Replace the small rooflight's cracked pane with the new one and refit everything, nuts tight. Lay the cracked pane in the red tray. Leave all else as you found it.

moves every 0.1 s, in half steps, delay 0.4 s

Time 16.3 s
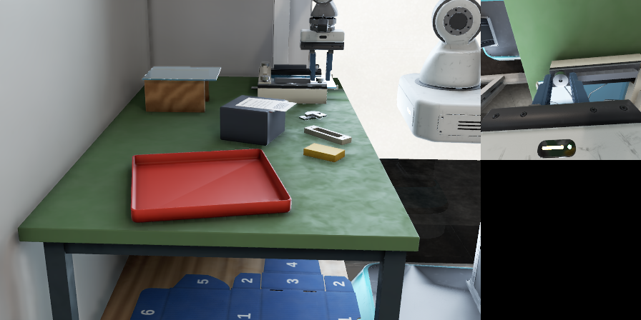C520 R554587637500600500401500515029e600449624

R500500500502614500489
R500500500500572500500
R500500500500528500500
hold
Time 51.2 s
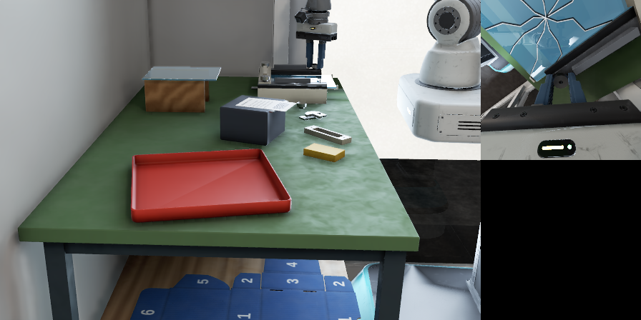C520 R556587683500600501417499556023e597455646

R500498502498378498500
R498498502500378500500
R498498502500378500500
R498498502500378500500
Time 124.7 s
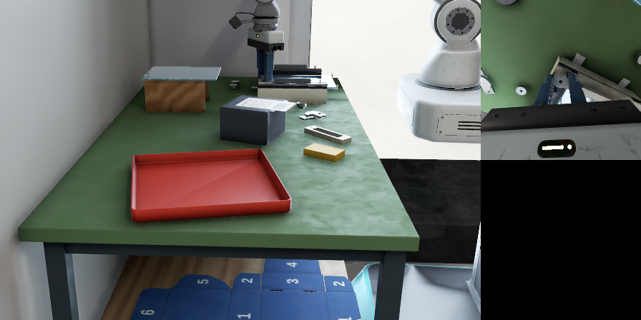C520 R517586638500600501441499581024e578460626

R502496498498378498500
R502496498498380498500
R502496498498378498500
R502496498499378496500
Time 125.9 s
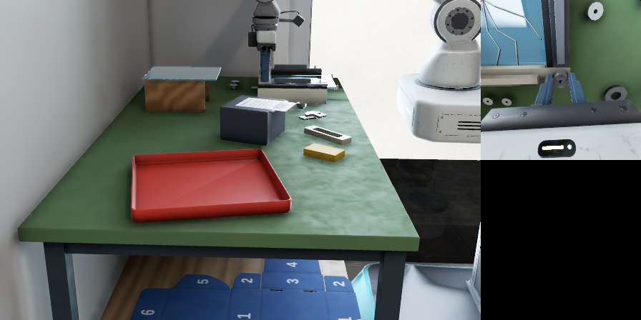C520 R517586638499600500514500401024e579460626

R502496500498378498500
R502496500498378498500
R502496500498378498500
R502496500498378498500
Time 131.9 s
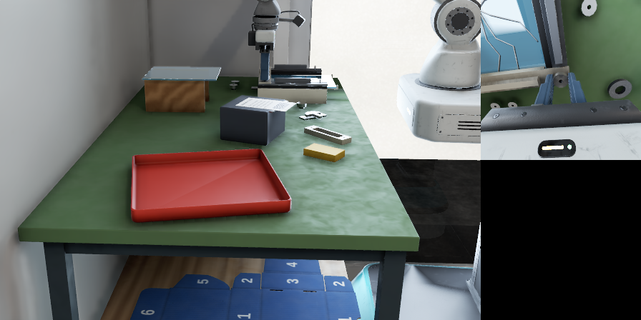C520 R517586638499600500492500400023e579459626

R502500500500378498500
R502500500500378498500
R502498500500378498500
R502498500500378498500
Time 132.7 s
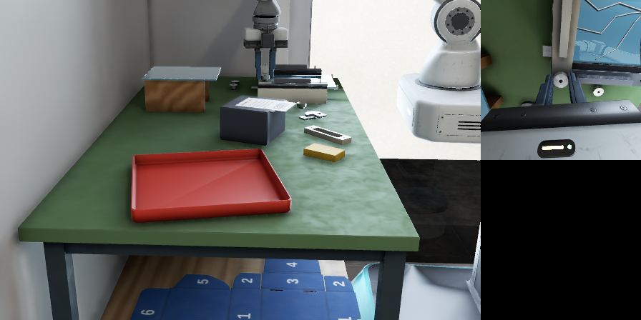C520 R517586638499600500597501523023e579459626

R500500500500472500500
hold
R500498500500508498500
R500498500500550498500
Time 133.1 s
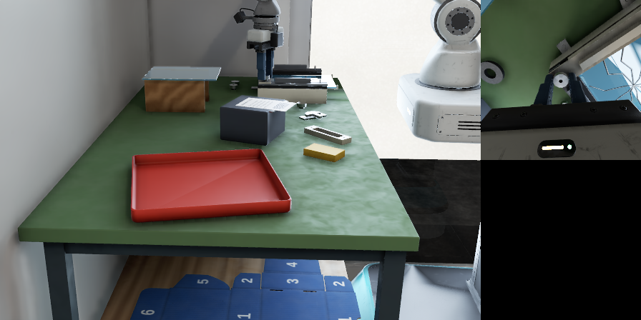C520 R517586638500600500549500587029e579459626

R500500500500594500500
R500500500502618500500
R502500500502622500500
R500500500502622500500
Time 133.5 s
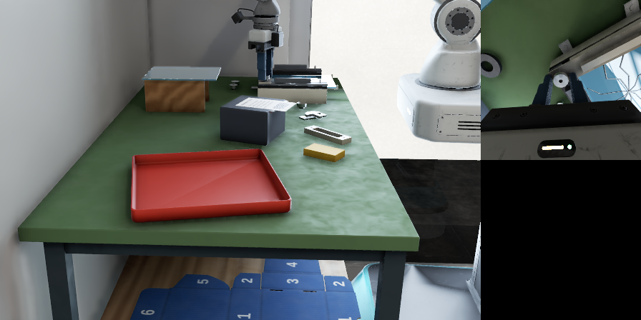C520 R517586638500600500546500589028e579459626

R500500500500622500500
R500500500500622500500
R502498500500622500500
R500498500502620500500
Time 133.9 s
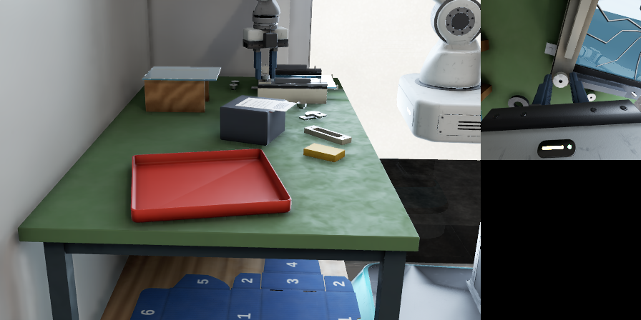C520 R517586638500600500595500532028e579459626

R500500500502620500500
R500500500500622500500
R500500500500622500500
R500500500500622500500
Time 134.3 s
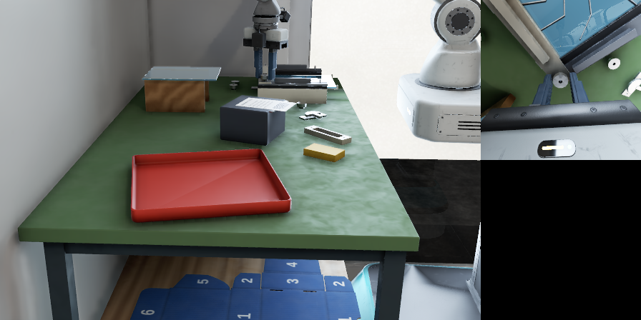C520 R517586638500600500578500438028e579459626

R500500498500622500500
R500500500500622500500
R500498500500622500500
R500500500500622500500
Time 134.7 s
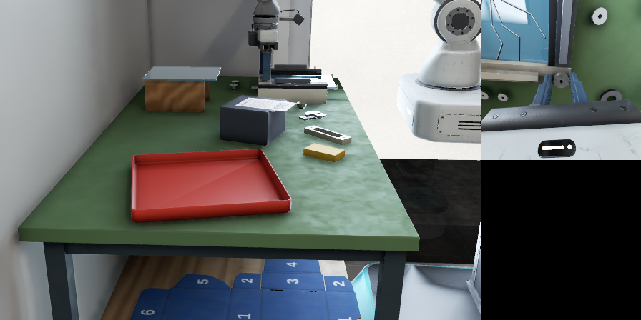C520 R517586638500600500512500401028e579459626

R502500500502622500500
R502500500502622500500
R500498500500622500500
R500498500500622500500
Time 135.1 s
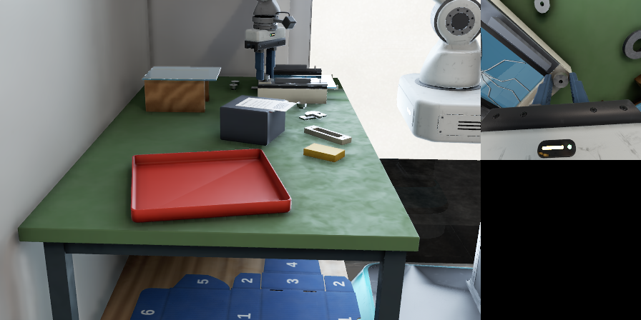C520 R517586638500600500423500436028e579459626

R500500500500622500500
R500500500502620500500
R500500500502620500500
R500500500500622500500
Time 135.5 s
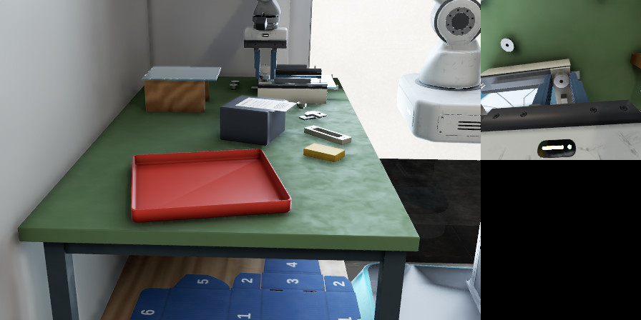C520 R517586638500600500400500508028e579459626

R500500500500614500489
R500500500500572500500
R500500498500528500500
hold
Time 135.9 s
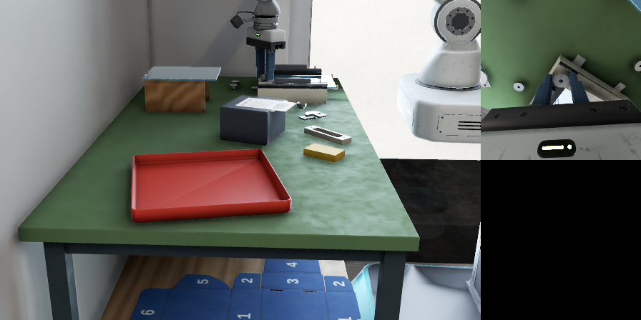C520 R517586638500600500452500588028e579459626

hold
hold
R500500500500500500494
hold
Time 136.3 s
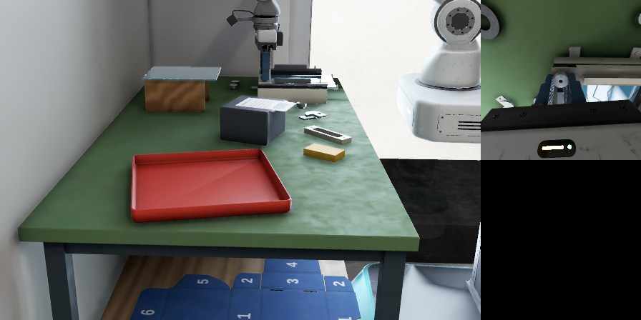C520 R517586638500600500494500600023e579460626

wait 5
R500500500500450500500
R500500500500402500500
R500500500500380500500
R500500500500378500500
R500500498498378500500
R500500498498378500500
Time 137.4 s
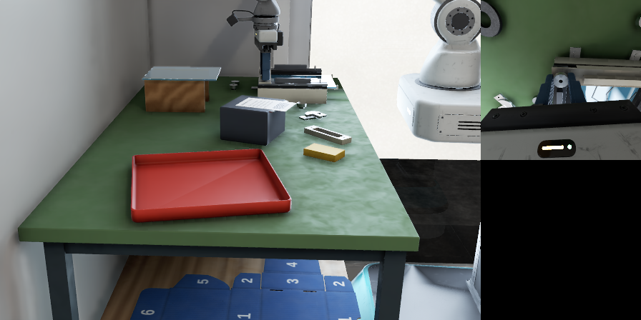C520 R517586638500600500481500598023e579460626

R500500498498378500500
R502500498498378500500
R502500498498378500500
R502500498498380498500
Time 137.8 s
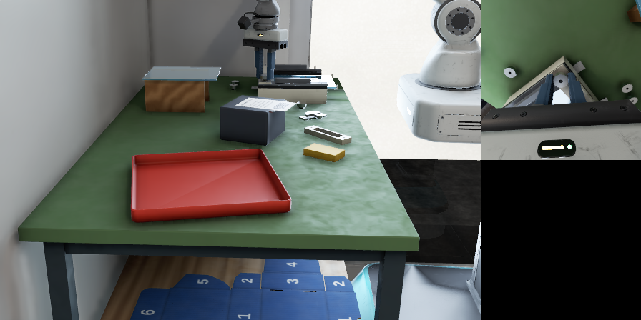C520 R517586638500600500412500548023e579460626

R502500498498380498500
R502500498498378498500
R502500498498378498500
R502502498498378498500
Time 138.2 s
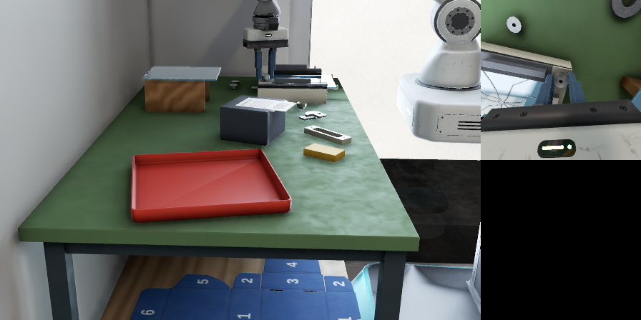C520 R517586638499600501407500462023e579459626

R502500498498378500500
R502500498498378500500
R502500500498378498500
R502500500498378498500
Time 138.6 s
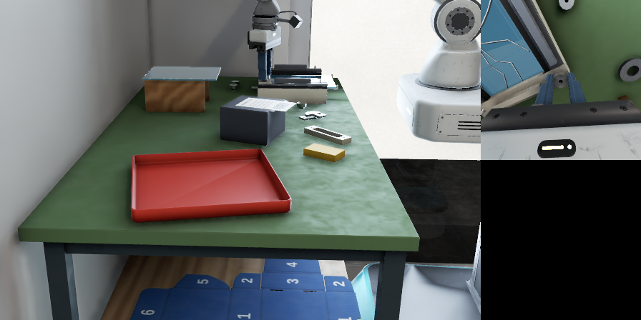C520 R517586638500600500470500405023e579459626

R502500500498378498500
R502500500498378498500
R502500500498380498500
R502500500498380498500
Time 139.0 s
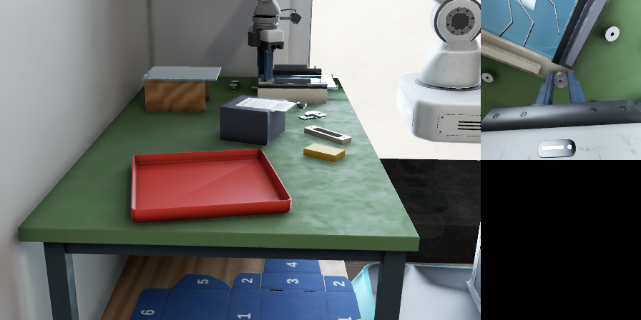C520 R517586638499600501555501417023e579459626

R502500500500378498500
R502500500500378498500
R502500500500378498500
R502500500500386498510
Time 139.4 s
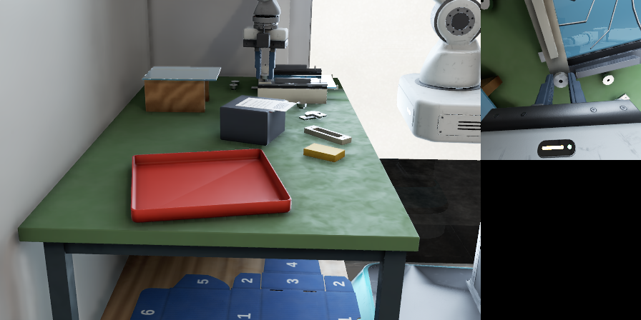C520 R517586638499600500599501490023e579459626

R502502500500426498505
hold
R500500500
R498498500500500500500
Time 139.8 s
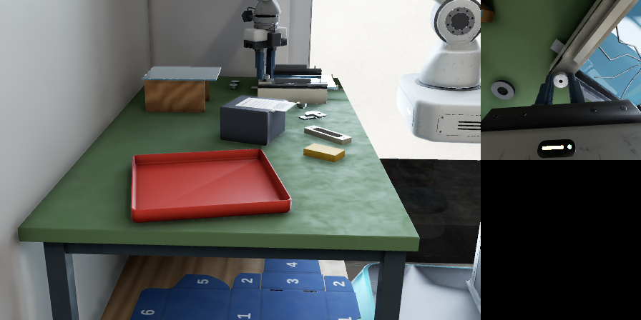C520 R517586638499600500571500570023e579459626

hold
R500500500500508500500
R500500500500550500500
R500500500500594500500
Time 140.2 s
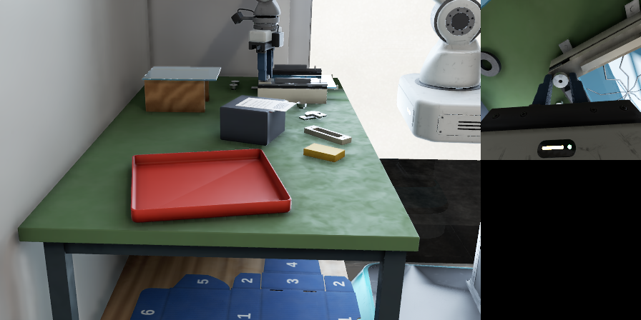C520 R517586638500600500545500590028e579460626

R502500500502616500500
R502500500502622500500
R500498500500622500500
R500498500500622500500
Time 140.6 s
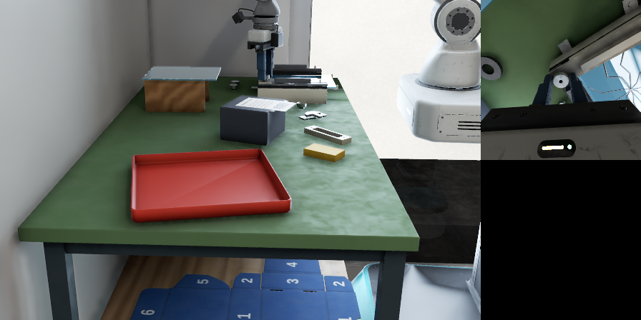C520 R517586638500600500557500582028e579460626

R500500500502622500500
R500500498502622500500
R500500500500622500500
R500500500500622500500
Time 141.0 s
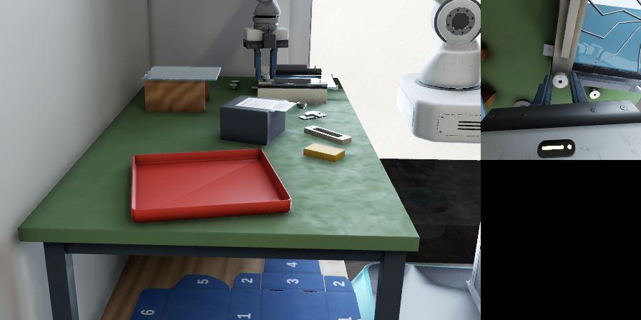C520 R517586638500600500599500510028e579459626

R500500500500622500500
R500500500500622500500
R500498500500622500500
R500498500500620500500
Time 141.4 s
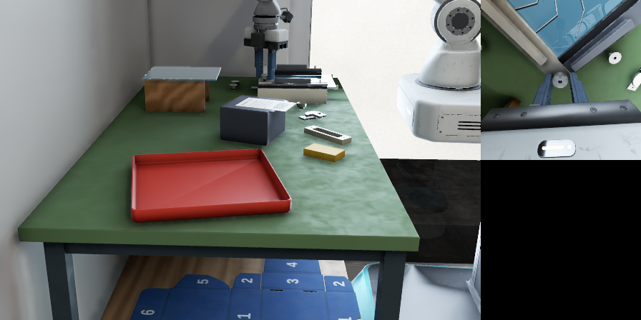C520 R517586638500600500578500438028e579459626

R500500500502620500500
R500500500500622500500
R500500500500622500500
R500500500500622500500
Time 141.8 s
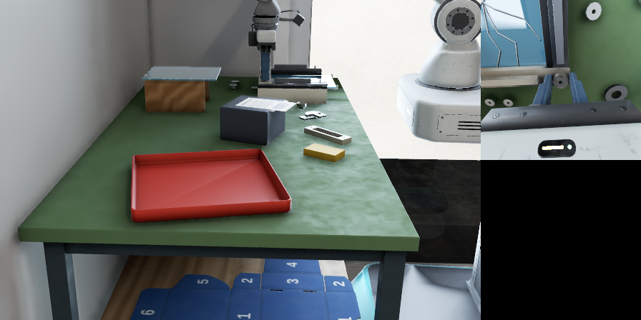C520 R517586638500600500501500400028e579459626

R500500500500622500500
R500500500500622500500
R502500500502622500500
R502500500502622500500
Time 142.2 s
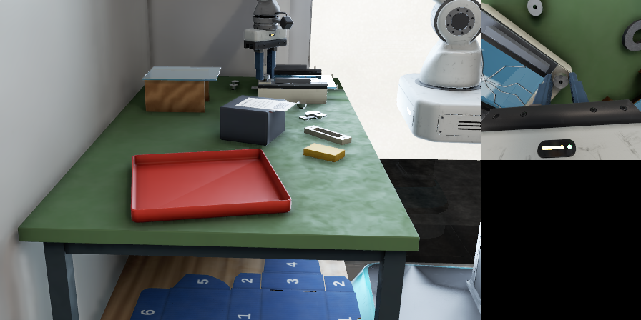C520 R517586638500600500417500445028e579459626

R500498500500622500500
R500498500500622500500
R500500500500622500500
R500500498500612500489
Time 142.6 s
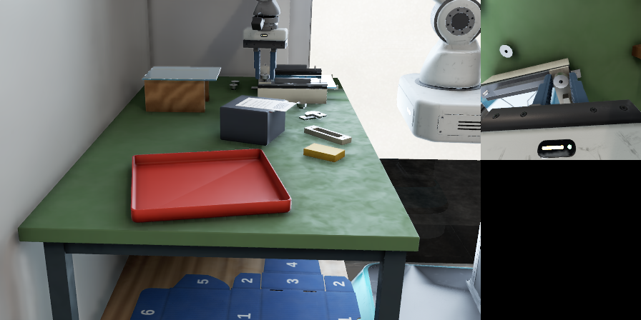C520 R517586638500600500402500519028e579459626

R500500500500572500500
R500500500500528500500
hold
hold
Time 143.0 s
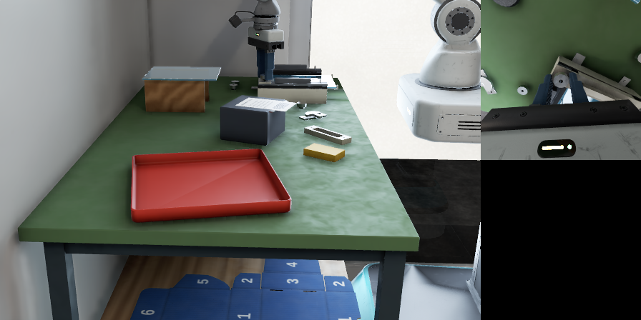C520 R517586638500600500453500588028e579459626

hold
R500500500500450500500
R500500500500402500500
R500500500500380500500
R500500498500378500500
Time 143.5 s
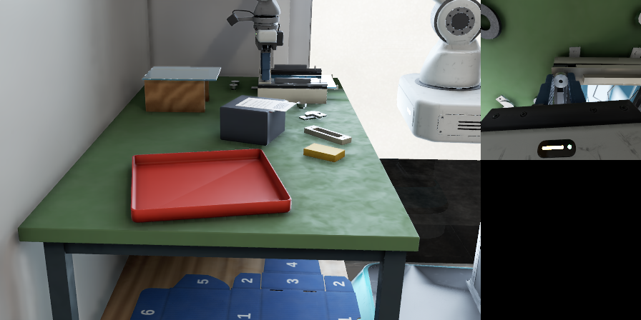C520 R517586638500600500494500600022e579459626

R500500498500378500500
R500500498498378500500
R500500498498378500500
R500500498498378500500
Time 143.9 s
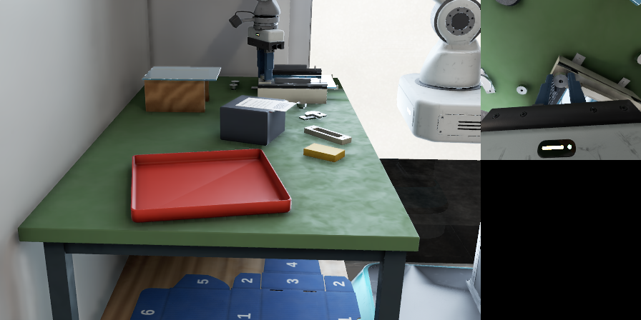C520 R517586638500600500442500581022e579459626

R500500498498380500500
R502500498498380500500
R502500498498378498500
R502500498498378498500
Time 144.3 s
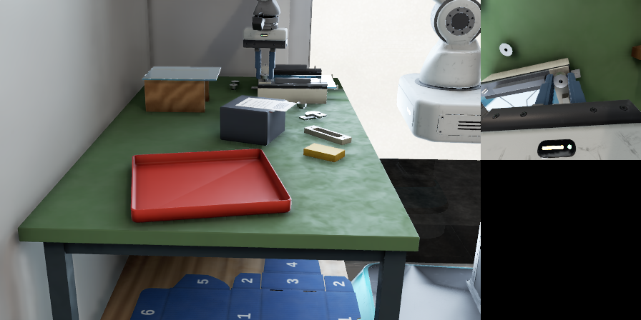C520 R517586638500600500400500506022e579459626

R502500498498378498500
R502500498498378498500
R502500498498378498500
R502500498500378498500
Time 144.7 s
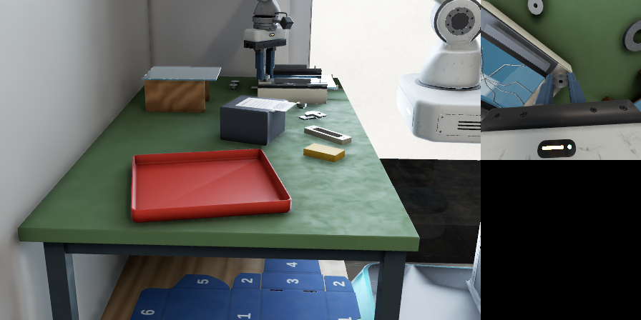C520 R517586638499600500432500427022e579459626

R502500500500378500500
R502500500498378500500
R502500500498380500500
R502500500500380500500
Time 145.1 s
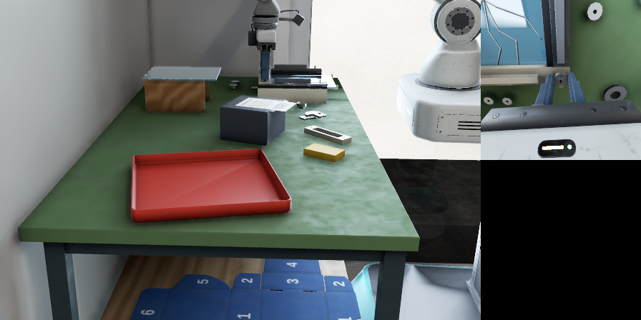C520 R517586638500600500514500401022e579459626

R502500500500378500500
R502498500500378500500
R500498500500378500500
R500496500500378500500
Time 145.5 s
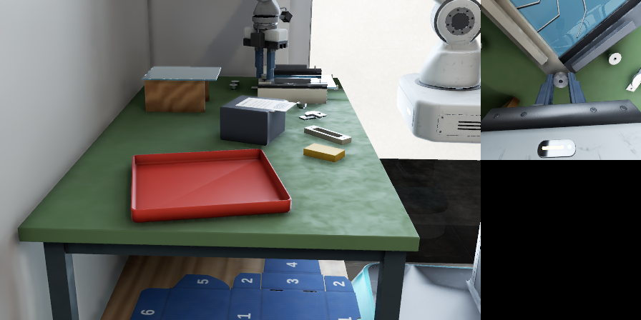C520 R517586638500600500585500448022e579459626

R500494500498378500500
R500494500498386500500
R500496500500428500500
R500498500500472500500
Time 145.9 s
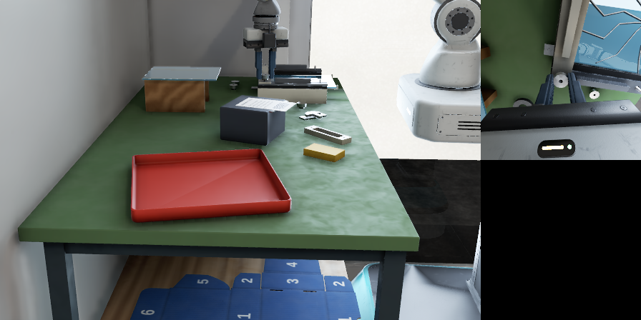C520 R517586638500600500597500523022e579459626

hold
hold
R500496500500514500500
R500492500502530500500
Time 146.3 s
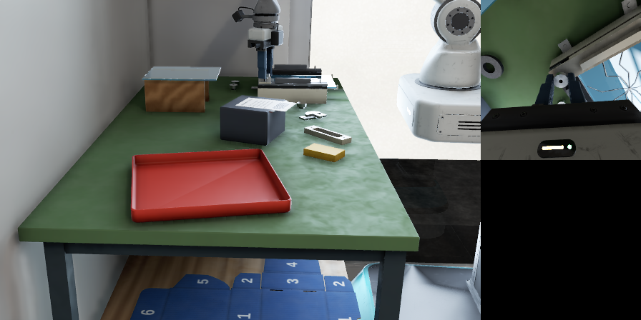C520 R517585638500600500549500587022e579459626

R500484500502556500500
R500476498500578500500
R499474494500592500500
R498478487500598500500
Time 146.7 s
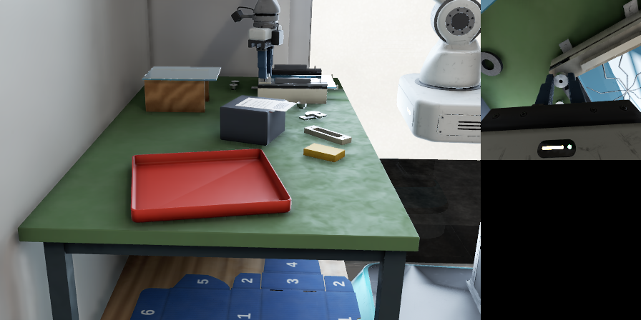C520 R517584638500600500548500588022e580459626

R498486467502600500500
R497496451500602500500
R496514444500602500500
R495532450500602500500
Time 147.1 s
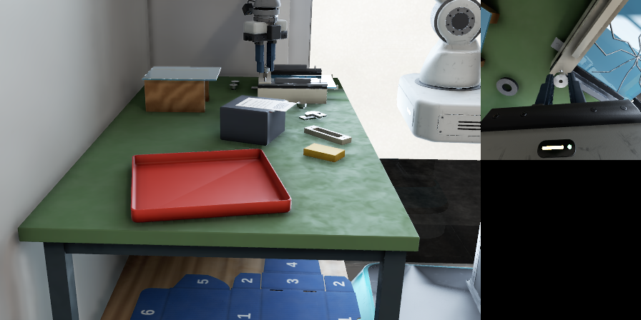C520 R517580638500600500585500553022e582457625

R498552465500602500500
R500564480500604500500
R500566492500604500500
R500560498500602500500
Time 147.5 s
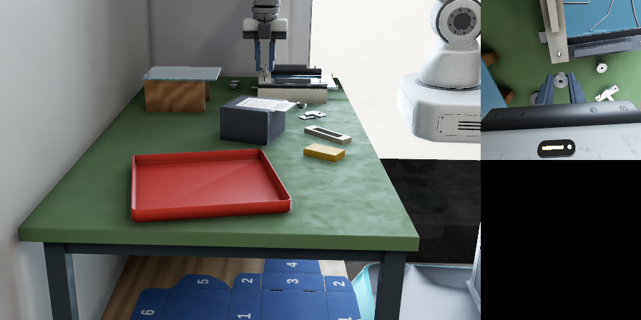C520 R516580629500600500598500482022e582457621

R502550500500596500500
R500538500500588500500
R500526500502568500500
R500516500502544500500
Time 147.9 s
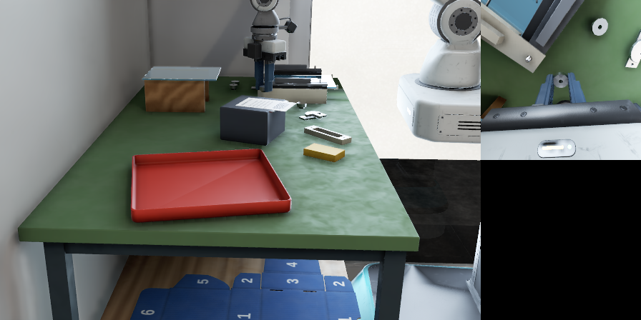C520 R516592624500600500560500420022e574462619

R500506500500520500500
R500506500500506500500
hold
hold
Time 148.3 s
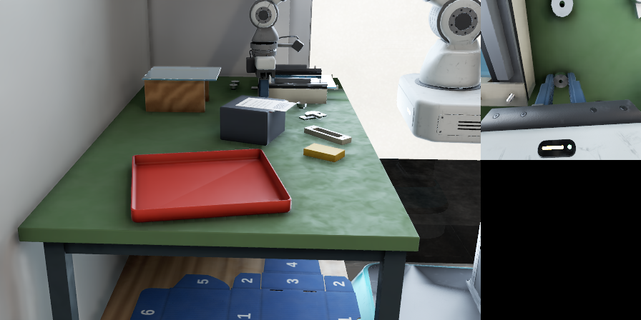C520 R516601624500600500502500400022e568466620

R500500500
hold
hold
R500500500
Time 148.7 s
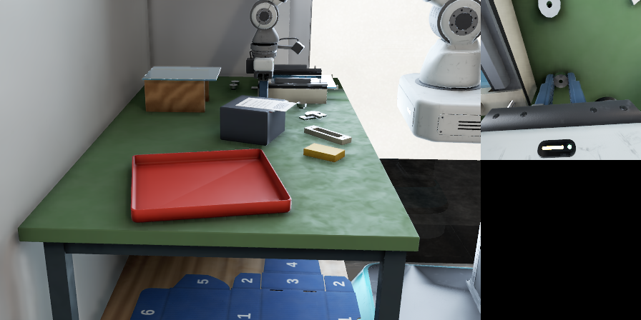C520 R516601624500600500492500400022e568466620

R500500500500500500511
hold
hold
hold
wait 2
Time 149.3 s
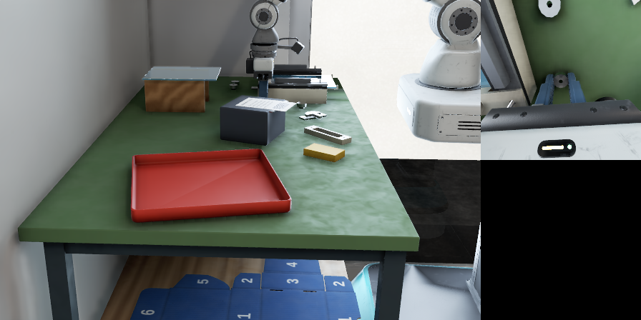C520 R516601624500600500493500400022e568466620

R500492500
R502482500
R502460500
R502444500
R500432500
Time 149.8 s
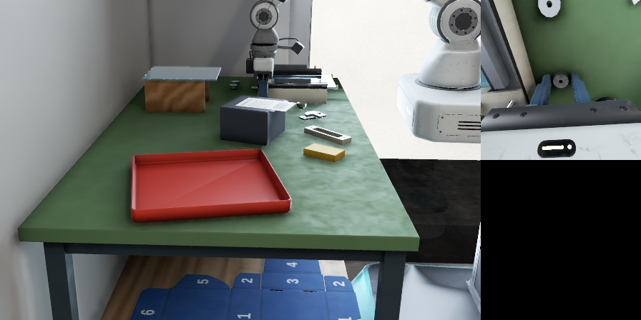C520 R516601624500600500492500400033e568467620

R499432504500506500500
R501440518500524500500
R502454535500548500496
R503470558500576500500
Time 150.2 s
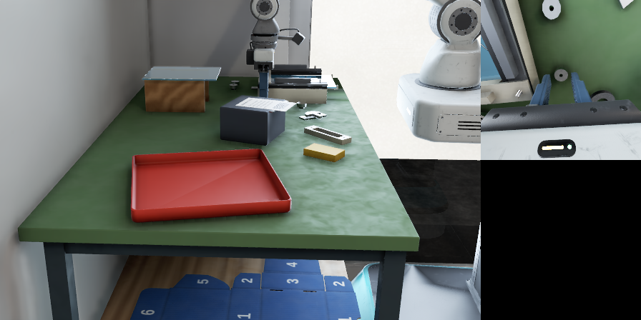C520 R516594624500600500493500400033e573463619

R504482574500598500500
R505490582500608500500
R505490582500610500500
R504492578500608498500
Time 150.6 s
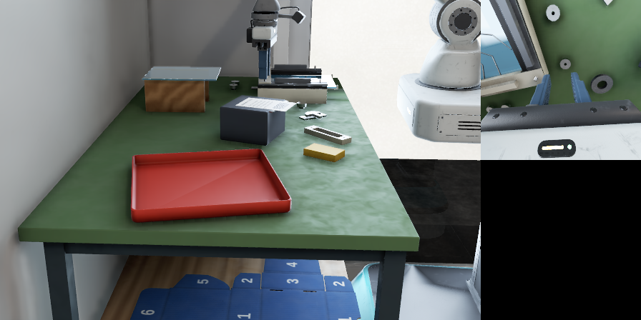C520 R516581627500600500475500403033e581457620

R504496574500600498500
R503510558502576500500
R503524537502550500500
R501538515502524500500
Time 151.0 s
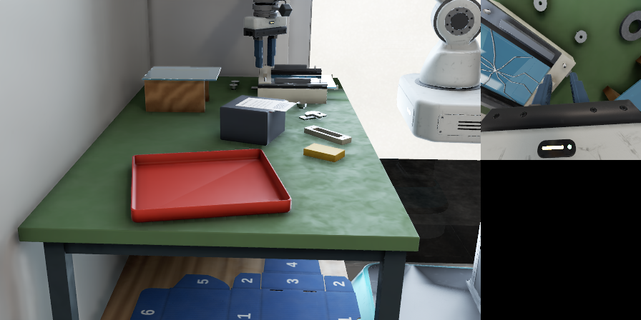C520 R517578644500600500416500446029e583457627

R499544504
R500536500500500500500
R502522500500500500478
R500510500
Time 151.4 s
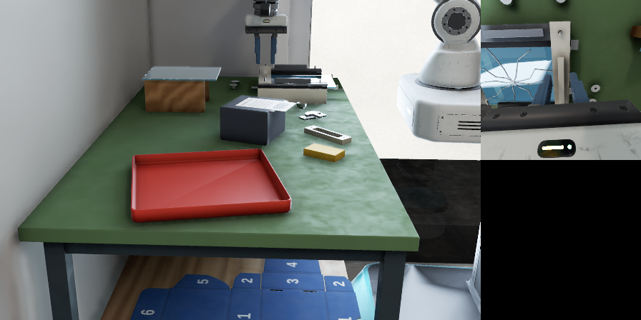C520 R518580656500600500400500500029e582459633

hold
hold
hold
hold
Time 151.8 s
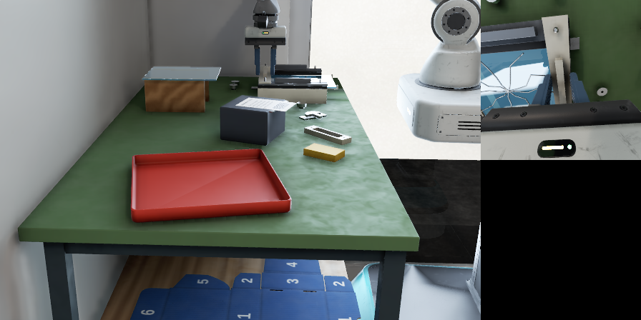C520 R518587657500600500400500504029e578462635

hold
R502502500500500500496
R502502500500500500504
hold
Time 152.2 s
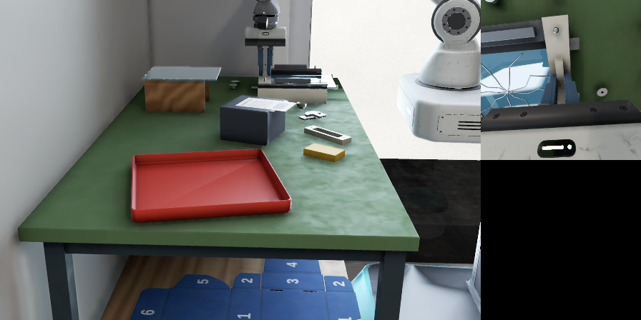C520 R518587656500600500400500504010e578462635

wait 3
R500494500
R500486500
R500470500
R500456500
R500446500
R498448498
R491454482
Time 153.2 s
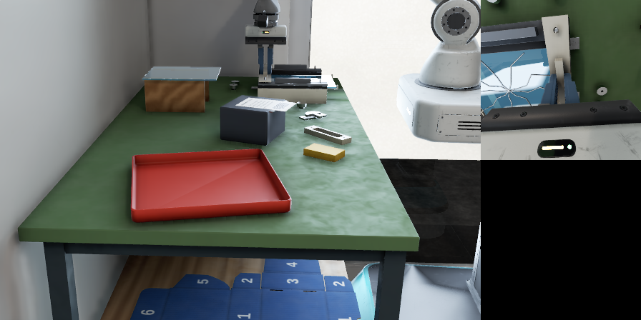C520 R518586657500600500400500504010e579461634

R481464460
R465478428
R454490402
R446498386
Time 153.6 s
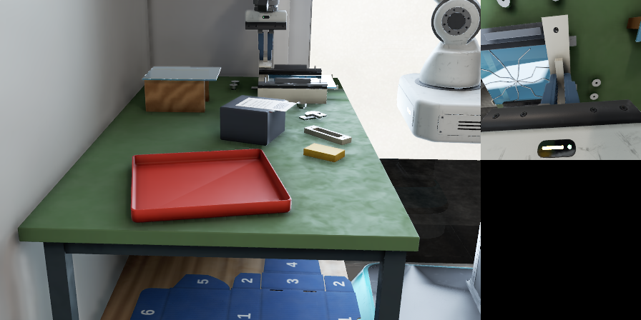C520 R518575656500600500400500504010e584458632

R443500381
R444500379
R444500379
R444500379
